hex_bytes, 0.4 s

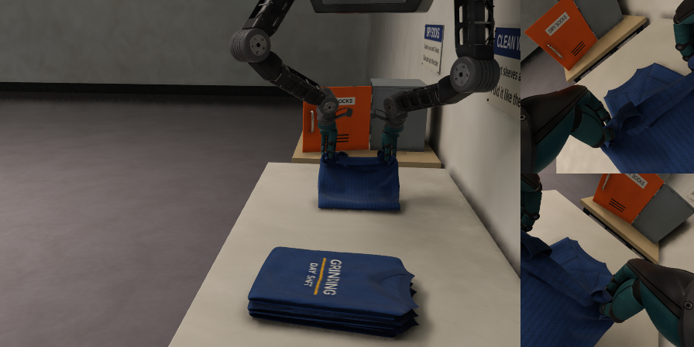R 453 473 1856, -1 99 -14, 10 14 99, 3, tips 16 40 123, 21 58 125, 4 58 124, -12 56 122. L 256 470 1888, -3 99 -13, -21 -13 -97, 2, tips 16 -41 123, 20 -59 125, 3 -58 125, -13 -54 122. Base. Camera 1419, 0 27 96, 100 0 0

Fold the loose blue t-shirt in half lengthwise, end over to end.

800800800800800800FEF800800800800800800800800800800800800800800800800800800FFF800800800800800800800800800800800800A4B8E9800
